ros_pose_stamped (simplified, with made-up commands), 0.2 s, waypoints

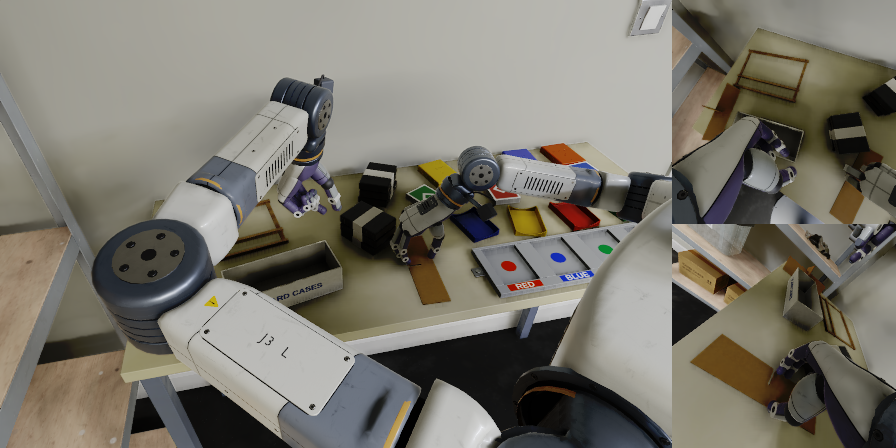R 499 -189 16, 1 1 -100, 53 85 1, 39, tips 15 16 124, 24 69 125, 6 71 125, -10 41 57, -22 40 52. L 573 -13 195, -33 -42 -85, -79 -37 49, 8, tips 15 -31 124, 16 -63 126, 6 -44 74, -10 -40 66, -22 -39 60. Base. Camera 69 378 671, 60 -49 -63, -65 -76 -3
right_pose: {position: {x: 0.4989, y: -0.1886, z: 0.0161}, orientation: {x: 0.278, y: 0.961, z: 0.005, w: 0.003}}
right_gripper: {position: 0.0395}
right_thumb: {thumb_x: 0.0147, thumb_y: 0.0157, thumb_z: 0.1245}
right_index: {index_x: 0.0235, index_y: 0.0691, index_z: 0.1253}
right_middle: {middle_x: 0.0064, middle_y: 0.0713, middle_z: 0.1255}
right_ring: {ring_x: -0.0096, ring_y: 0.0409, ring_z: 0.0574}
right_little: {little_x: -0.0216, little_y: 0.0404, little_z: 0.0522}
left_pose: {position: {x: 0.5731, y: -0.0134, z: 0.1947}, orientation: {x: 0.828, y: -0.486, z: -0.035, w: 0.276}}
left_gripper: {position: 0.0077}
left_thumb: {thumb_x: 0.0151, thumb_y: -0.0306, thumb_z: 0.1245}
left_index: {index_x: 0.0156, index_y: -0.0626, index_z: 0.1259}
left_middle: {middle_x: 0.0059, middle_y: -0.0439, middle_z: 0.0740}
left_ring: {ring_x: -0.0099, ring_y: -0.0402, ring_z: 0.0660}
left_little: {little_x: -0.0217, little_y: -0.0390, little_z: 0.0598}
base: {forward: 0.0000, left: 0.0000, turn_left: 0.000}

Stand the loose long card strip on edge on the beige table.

right_pose: {position: {x: 0.5003, y: -0.1892, z: 0.0395}, orientation: {x: 0.284, y: 0.959, z: 0.008, w: 0.002}}
right_gripper: {position: 0.0244}
right_thumb: {thumb_x: 0.0153, thumb_y: 0.0248, thumb_z: 0.1235}
right_index: {index_x: 0.0232, index_y: 0.0660, index_z: 0.1247}
right_middle: {middle_x: 0.0062, middle_y: 0.0656, middle_z: 0.1240}
right_ring: {ring_x: -0.0097, ring_y: 0.0414, ring_z: 0.0568}
right_little: {little_x: -0.0213, little_y: 0.0405, little_z: 0.0519}
left_pose: {position: {x: 0.5738, y: -0.0242, z: 0.1914}, orientation: {x: 0.829, y: -0.476, z: -0.044, w: 0.289}}
left_gripper: {position: 0.0082}
left_thumb: {thumb_x: 0.0149, thumb_y: -0.0303, thumb_z: 0.1249}
left_index: {index_x: 0.0155, index_y: -0.0625, index_z: 0.1258}
left_middle: {middle_x: 0.0058, middle_y: -0.0440, middle_z: 0.0741}
left_ring: {ring_x: -0.0099, ring_y: -0.0402, ring_z: 0.0661}
left_little: {little_x: -0.0215, little_y: -0.0390, little_z: 0.0599}
